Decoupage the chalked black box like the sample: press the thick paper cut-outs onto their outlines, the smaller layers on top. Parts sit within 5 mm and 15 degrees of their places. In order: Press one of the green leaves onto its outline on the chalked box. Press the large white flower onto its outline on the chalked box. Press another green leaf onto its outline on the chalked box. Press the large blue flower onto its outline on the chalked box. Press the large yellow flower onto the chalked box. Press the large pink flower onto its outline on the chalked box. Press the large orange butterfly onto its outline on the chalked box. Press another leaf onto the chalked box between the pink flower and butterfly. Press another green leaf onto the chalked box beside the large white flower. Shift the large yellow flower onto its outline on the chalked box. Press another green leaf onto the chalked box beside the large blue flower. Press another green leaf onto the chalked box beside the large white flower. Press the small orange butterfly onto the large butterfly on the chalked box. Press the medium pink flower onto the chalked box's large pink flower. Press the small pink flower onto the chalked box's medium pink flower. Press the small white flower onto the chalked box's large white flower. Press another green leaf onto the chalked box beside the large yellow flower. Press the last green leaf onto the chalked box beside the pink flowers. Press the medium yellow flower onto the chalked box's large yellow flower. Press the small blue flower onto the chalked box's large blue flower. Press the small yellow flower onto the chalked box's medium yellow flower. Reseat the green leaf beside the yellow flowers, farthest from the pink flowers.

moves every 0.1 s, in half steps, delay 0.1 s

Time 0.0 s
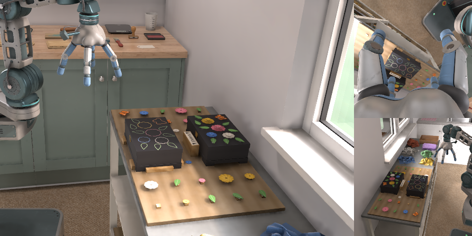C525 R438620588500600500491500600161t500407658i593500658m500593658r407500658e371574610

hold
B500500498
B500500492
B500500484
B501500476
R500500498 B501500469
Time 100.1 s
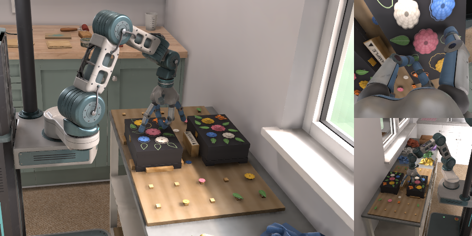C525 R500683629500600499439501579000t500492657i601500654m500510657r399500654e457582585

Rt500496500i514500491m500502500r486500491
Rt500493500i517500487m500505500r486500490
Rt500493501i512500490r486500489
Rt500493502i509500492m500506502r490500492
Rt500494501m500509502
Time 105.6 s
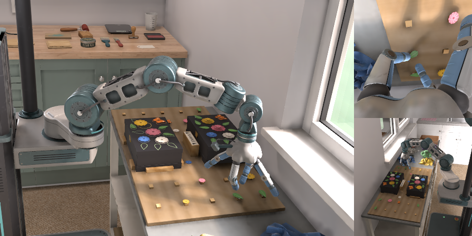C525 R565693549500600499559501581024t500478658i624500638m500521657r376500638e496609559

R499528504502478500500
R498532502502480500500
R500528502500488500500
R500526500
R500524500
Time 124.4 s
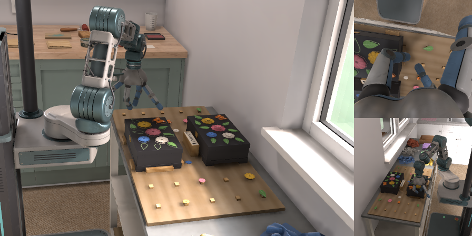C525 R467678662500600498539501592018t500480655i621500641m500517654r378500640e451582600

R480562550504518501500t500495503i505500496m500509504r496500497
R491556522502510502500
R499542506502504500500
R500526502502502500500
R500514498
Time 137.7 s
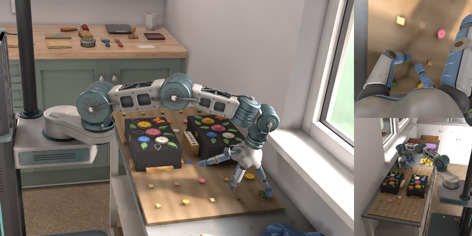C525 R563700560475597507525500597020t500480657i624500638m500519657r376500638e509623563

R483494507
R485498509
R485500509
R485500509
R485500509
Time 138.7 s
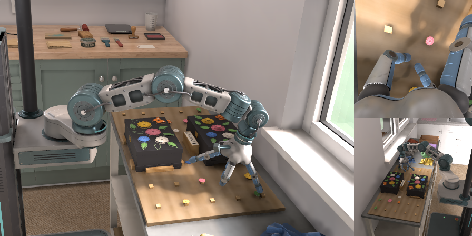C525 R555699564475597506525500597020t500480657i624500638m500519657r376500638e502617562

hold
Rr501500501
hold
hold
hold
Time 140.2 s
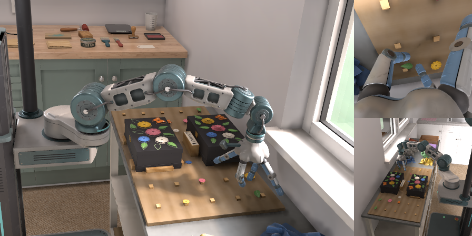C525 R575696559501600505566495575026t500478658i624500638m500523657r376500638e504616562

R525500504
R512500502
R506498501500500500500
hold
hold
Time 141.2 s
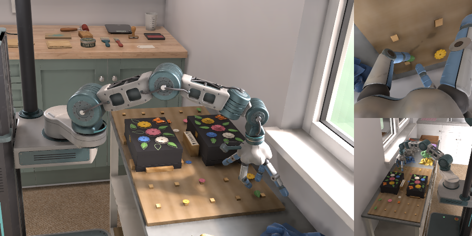C525 R578696558517598510573481566026t500477658i624500638m500523657r376500638e501614559

R483502493521514468500
R490502488521514470500
R504502485516512477500
R516502487510508486500
R515502491505502493500
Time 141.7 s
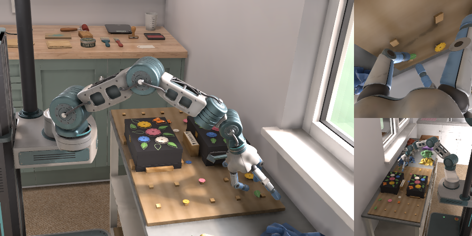C525 R577696556542588521572454552026t500477658i624500638m500523657r376500638e486607549

R507502491
hold
hold
hold
R509522505502508500500
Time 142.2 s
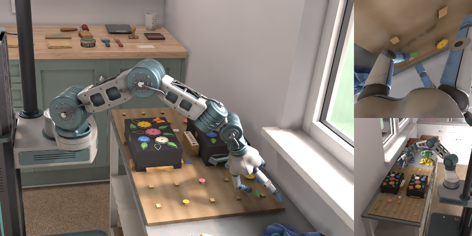C525 R578696554544587522571451551026t500477658i624500638m500523657r376500638e486608547

R518540511502516500500
R520540513
R513526508
R506514501
Rt500496502
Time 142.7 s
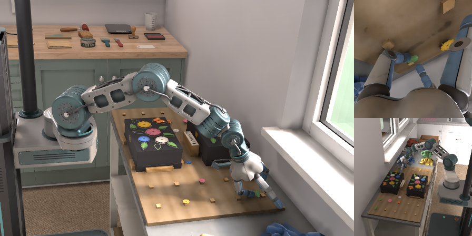C525 R582703556545587520575451545022t500482656i624500638m500523657r376500638e490612549

Rt500500502m500495500
hold
Rt500500502
Rt500501502m500495500
Rm500495500
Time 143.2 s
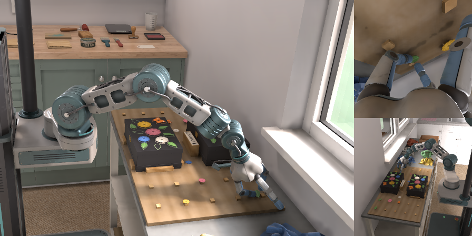C525 R582704556545587520575451545013t500486655i624500638m500518657r376500638e490612549

Rt500501502m500495500
Rt500502502m500495500
Rm500495500
Rt500503501m500495500
Rt500504501m500500499
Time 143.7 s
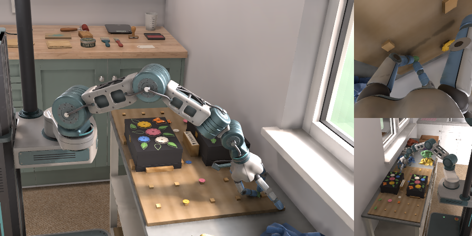C525 R582704556545587520575451545003t500490657i624500638m500512658r376500638e490612549

Rt500501499i499500500m500495497
Rt500504497i497500503m500490495r504500504
R503504504500500500500t500505496i493500506m500486493r507500506
hold
Ri493500505r507500505
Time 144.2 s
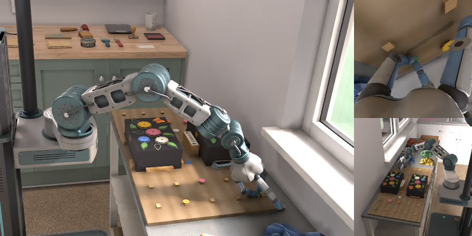C525 R582704556545587519575451545003t500491657i620500642m500512658r380500642e490612549

Ri493500505r507500505
Ri493500505r507500505
Ri493500505r507500505
Ri493500505r507500505
R496494501i493500504r507500504
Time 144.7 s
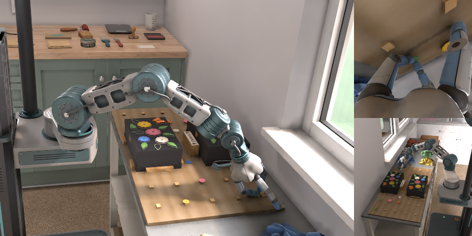C525 R582704556545587519575451545003t500491657i610500649m500512658r390500649e490612549

R489478496i493500504r507500504
R473456496498500502500i493500504r506500503
R453434500497500507500t500504497i493500504m500491495r506500503e456450503
R438426515496500511500t500504498i496500502m500492496e445444511
R425428527494500515500m500491495
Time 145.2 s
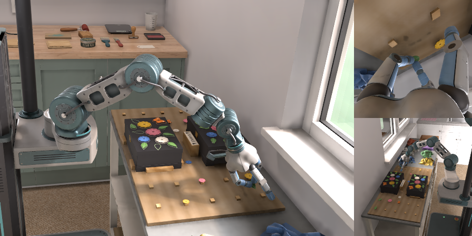C525 R575693556543588518576454545000t500491657i600500655m500510657r399500654e484605550

R416436541493500517500t500505497i499500500m500490495
R411444550493500519500t500506497i499500500r501500501
R408454554493500521500
R403464553491500522500i499500501r501500500
R401476553491500522500
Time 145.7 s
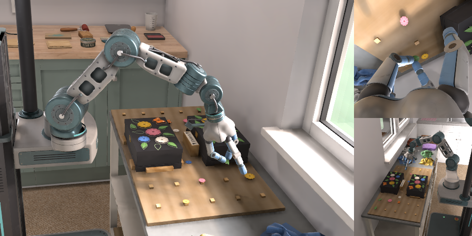C525 R551678567529595512582469547000t500491657i598500655m500510657r401500656e468590557

R398484554491500522500
R397492552491500522500
R395498550491500522500
R395502550491500522500
R395504550493500519500
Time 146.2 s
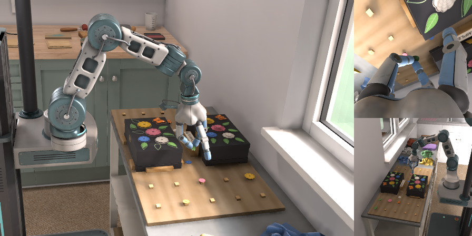C525 R524676581512599505586487549000t500491657i598500656m500510657r402500655e453581563

R400504545495500517500
R409506540496500513500
R428506532497500509500
R449506525499500506500
R468506516
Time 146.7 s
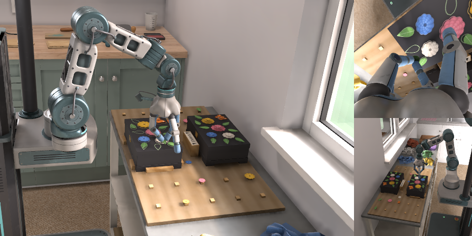C525 R500677591501600500587499549000t500491657i598500656m500510657r402500655e442577565

R483506507t500504498i500500499m500493496
R492504503t500502499i504500497m500496498r496500498
Ri508500496r492500496
Ri510500495r490500495
Ri508500496r492500496
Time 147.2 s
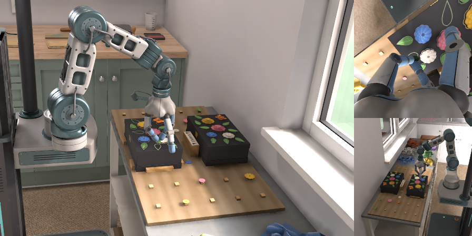C525 R497678593500600501587500549000t500491657i603500653m500510657r398500653e441576565

hold
R502508498498506500500i504500498r496500498
R501520496498518500500e505508505
R501526496498520500500
R499522496i504500497r499500499
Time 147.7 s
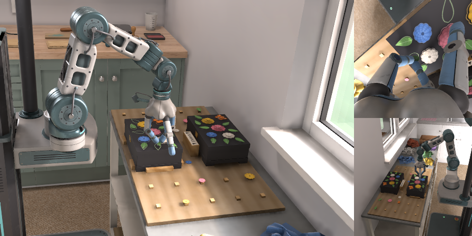C525 R497681592500600500591501541000t500491657i610500649m500510657r390500649e442577566

R502516500i505500496r499500499
R500506500i505500496
Rm500496498r501500500
Rt500503498i501500499m500495497r502500501
Rt500504498i499500501m500494497r504500503
Rt500505498i497500502m500492496r506500504
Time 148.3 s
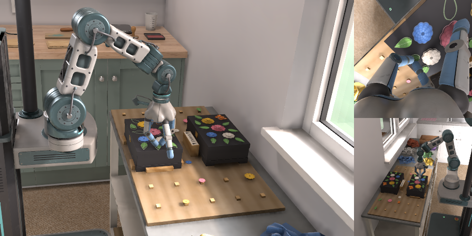C525 R497683592500600499592500539000t500490657i616500645m500510657r390500649e443578567

Rt500506497i495500504m500491495r507500504
Rt500505497m500493496r504500502
R500504500t500503498i496500503m500495497r503500501
Rt500502499i501500499m500496498r499500499
Ri504500497m500497499r495500497
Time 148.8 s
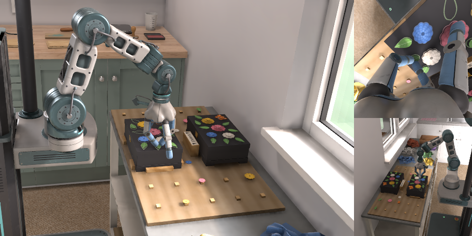C525 R497683592500600499592500539000t500491657i611500649m500510657r397500653e443578567

Rt500501500i506500496m500498499r493500496
Rt500498500i508500494m500501500r490500494
Rt500495501i508500493m500504501r485500489
Rt500494501m500505501r485500489
Rt500494501i506500495m500507501
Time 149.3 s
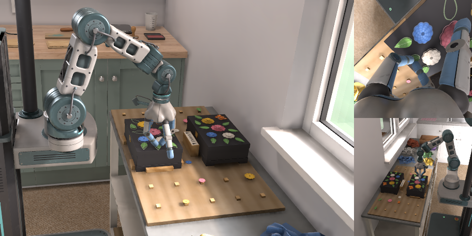C525 R497683592500600499592500539001t500490656i618500643m500510656r387500647e443578567

Rt500494502m500507502
Rt500495501m500507502
Rt500499500m500507503
Rt500497500i501500499m500509502
Rt500497500m500505501
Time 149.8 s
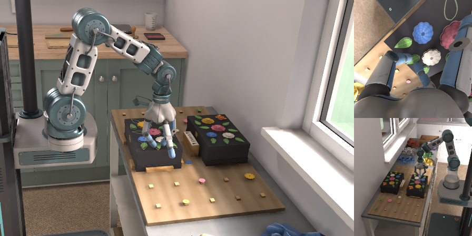C525 R497683592500600499592500539015t500483658i623500639m500516657r376500638e443578567

Rt500498500m500505500
hold
Rt500497500m500507500
hold
Rt500497500m500506500
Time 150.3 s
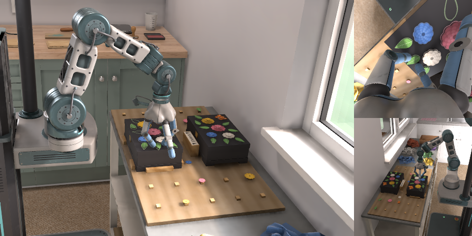C525 R497683592500600499592500539023t500480657i624500638m500522657r376500638e443578567

Rm500503500
R500494500500502502500t500500499
R500484500499502504500i499500501m500498500r501500501
R493480497495500509500t500501500
R485486492493498517500t500499501i500500499m500496500r500500499
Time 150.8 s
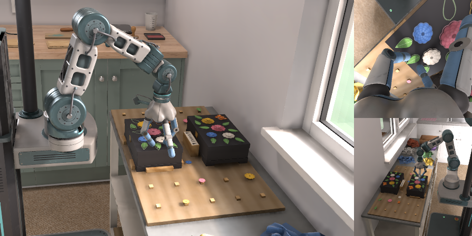C525 R497682592498600499592502539030t500478657i624500638m500527657r376500638e443578567

R480494491491500522500t500500501i500500499m500499499r501500500
R485502492490500524500t500499500i501500499m500498500r499500499
R489508496493500517500
R496514499495500509500
R498512498498500502500
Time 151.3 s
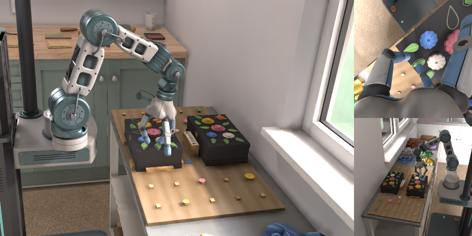C525 R493681590482598492590520538027t500477657i624500638m500523657r376500638e449579569

hold
hold
hold
R498486502500504500500m500502502
R500470510498510498500m500502501
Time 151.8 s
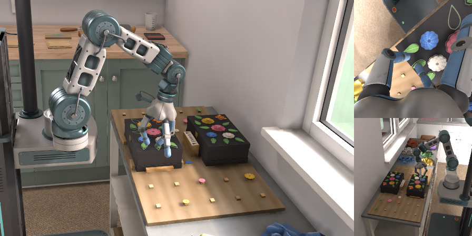C525 R493681590481598492590521538025t500477657i624500638m500521657r376500638e450579569

R506468535497532492500t500504499i498500502m500495498r502500502
R510480561494554489500t500508497i494500505m500488495r506500505
R511488567494564487500t500502500i499500500m500496499r501500500
R510492561496568487500t500504498i497500502m500493497r503500502
R509494555498568486500t500496502i504500497m500506503r497500497
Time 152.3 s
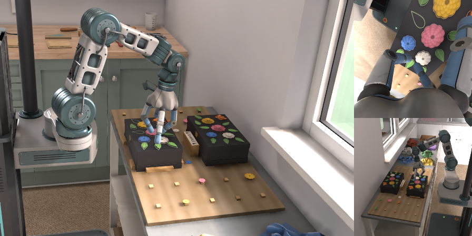C525 R495675602487599494599513498015t500482656i621500641m500515655r379500640e449578571

R509498555498568486500i502500498r498500498
R510498557498570488500i503500498r498500499e501508518
R510498557500570488500r499500499
R510498561502566488500r499500499
R513498567502560489500m500501500
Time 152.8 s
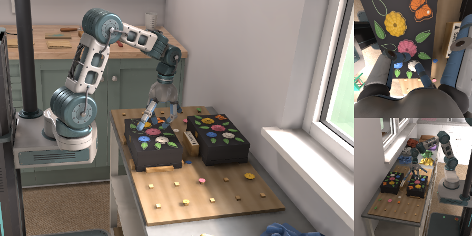C525 R498675617496600498579502438023t500479657i624500638m500521657r376500638e450580576

R510498557503542493500
R507498541503522495500
R504502524
R502504512
R501502504500500500500
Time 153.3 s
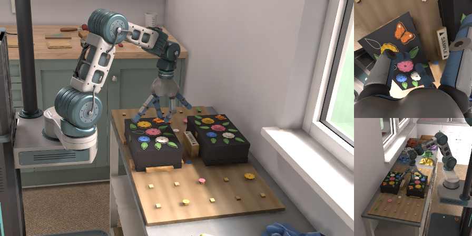C525 R500675629500600500560500420024t500479657i624500638m500521657r376500638e453581582

hold
hold
R500524498500496500500
R502546498
R502546500500496502500
R500530500502498500500
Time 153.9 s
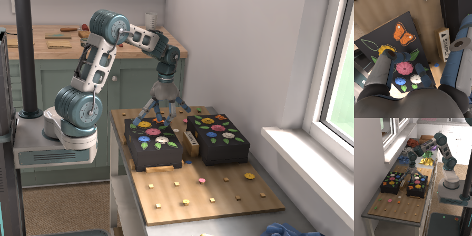C525 R500680629500600499561500421024t500479657i624500638m500521657r376500638e455582584

R498516498
hold
hold
Rt500504500m500496500
hold
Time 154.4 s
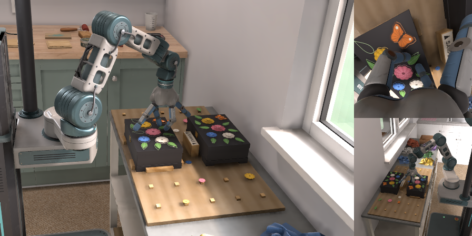C525 R500683629500600500562500421023t500479657i624500638m500521657r376500638e456583584

Rt500504500
Rt500504500m500496500
Rt500504500m500496500
Rt500504500
Rt500499500m500496500
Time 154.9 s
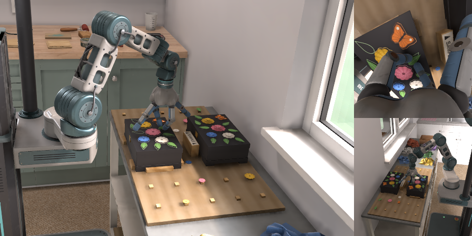C525 R500683629500600501562500421012t500485657i624500638m500516657r376500638e456583584

Rt500502499m500497499r501500501
Rt500505497i497500503m500493496r503500503
Ri495500505m500495497r505500505
Ri493500506m500494497r506500505
Rt500504499i493500506m500495498r507500505
Rt500503499i493500505m500495498r507500505
Ri493500505r507500505
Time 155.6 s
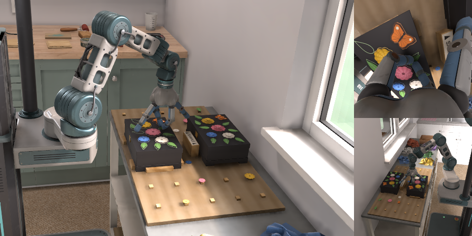C525 R500684629500600500562500421002t500489655i618500644m500510655r382500644e456583584

Ri493500505r507500505
R502500500i493500505r507500505
R502490500498498500500i493500505r507500505
R502478500500494500500r507500504
R500480500500486500500i498500501r506500503
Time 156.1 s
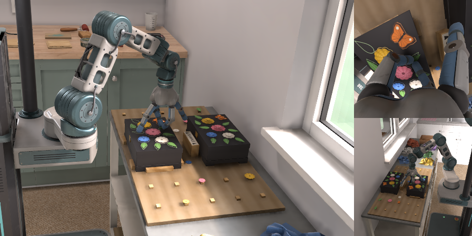C525 R500683629500600500562500422001t500489655i608500651m500510655r392500651e456582584

R500490500500476500500i502500499
R500494500500474500500r505500502
R498492500500476500500i500500499r505500502
R498492498500484500500i501500499
R500494500
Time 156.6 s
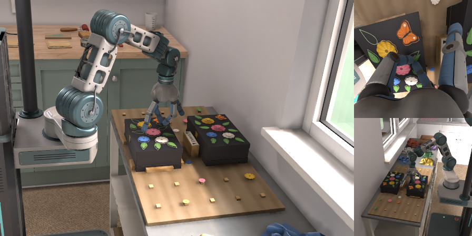C525 R500679629500600500576500435001t500489655i607500651m500510655r400500655e455581583

R500496500i496500502
R500498500
hold
Ri495500503
R500502500
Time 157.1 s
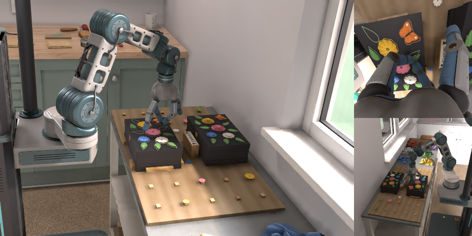C525 R500678629500600500578500437001t500489655i603500653m500510655r402500655e455581583

R500512498
R500524498
R500526498
R500520500
R500510500
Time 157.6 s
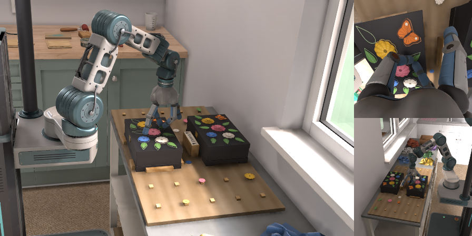C525 R500683629500600500578500437001t500489655i600500655m500510655r402500655e456582584

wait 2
Rt500501500i501500499m500498499
Rt500500501i502500498m500500499r497500499
Rt500499501i504500497m500501501r494500497
Ri506500497m500502501r492500496
Rt500497501i509500495m500502501r490500494
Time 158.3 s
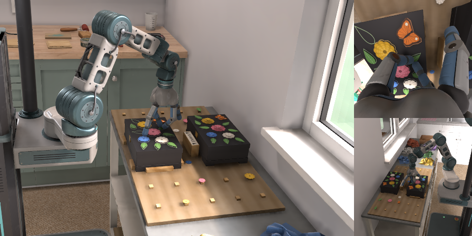C525 R500683629500600500578500437001t500490655i601500654m500510655r400500654e456582584

Rt500494502i513500491m500506502r487500492
Rt500492502i517500488m500508502r486500490
Rt500492502m500509503r488500491
Rt500491502i509500493r491500493
Rt500490502i504500496m500506501
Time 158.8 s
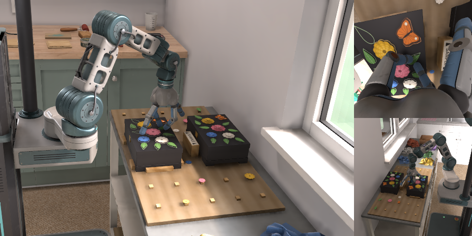C525 R500683629500600500577500437012t500485656i620500642m500516657r383500644e456582584

Rt500493501r496500497
Rt500494501m500506501r497500498
hold
R500500500m500504501
R500494500t500498500m500501500
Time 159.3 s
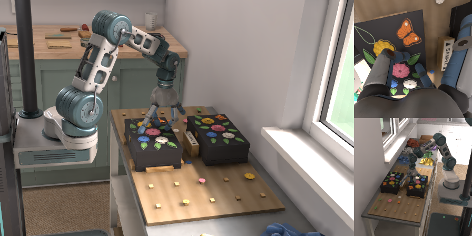C525 R500683629500600500577500437026t500476657i624500638m500521657r376500638e456582584

R496488503500500502500t500501500i499500501m500499500r501500501
R490486512i498500502m500497499
R485490519501500504500r502500502
R485498519503500504500i501500500r500500499
R488506514503500504500t500501500i500500501r501500500
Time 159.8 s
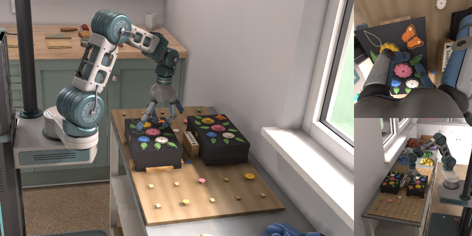C525 R498681632498600501577502437025t500477657i622500639m500520657r377500639e456582584

R491510508t500502500i502500499m500501501r499500499
R496512503
R500508500
Rm500502501
hold
Rm500503501
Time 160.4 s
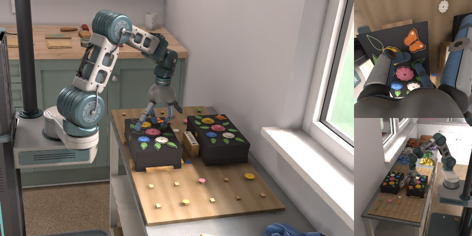C525 R497682633497600502577503437022t500479657i624500638m500519656r376500638e456582585

Rm500504502
hold
R498504500m500504502
R499490504500498500500m500505502
R503474516500494500500t500498500m500507503
R510472547502482500500m500503501e509510519
R515482577500468500500m500500499
R516492597500454498500
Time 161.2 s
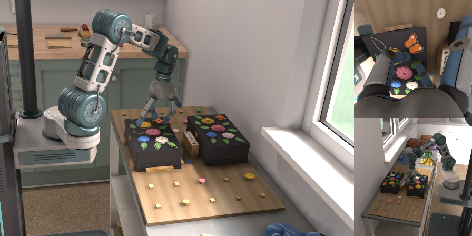C525 R497678637498600502581503442029t500477657i624500638m500525659r376500638e457582587

R518496605500446498500m500499499
R517502603500442498500
R519510602502440498500
R519524598502440498500
R516534595501444496500
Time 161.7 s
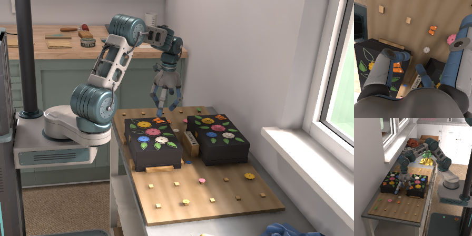C525 R502678664498600500599502487028t500477657i624500638m500524657r376500638e467589606

R514546581499454496500
R511552565500464498500
R509548541502478498500e515536538
R505538519502490498500
R499522506
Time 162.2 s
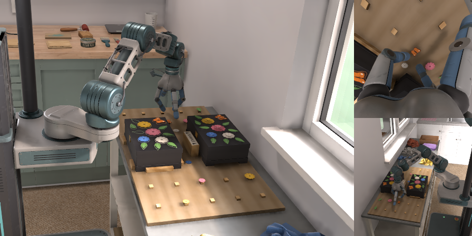C525 R506690684499600499597501526028t500477657i624500638m500524657r376500638e474599624

R500512502
hold
hold
hold
hold
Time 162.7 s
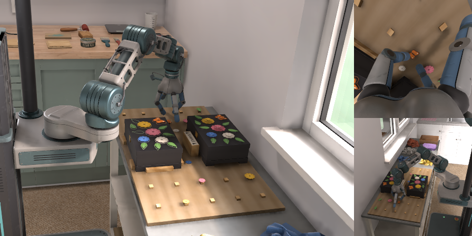C525 R506693684500600500596500527028t500477657i624500638m500524657r376500638e474601626

R498524500500498500500
R498546500
R498546500502498500500
R500530500
R500516498
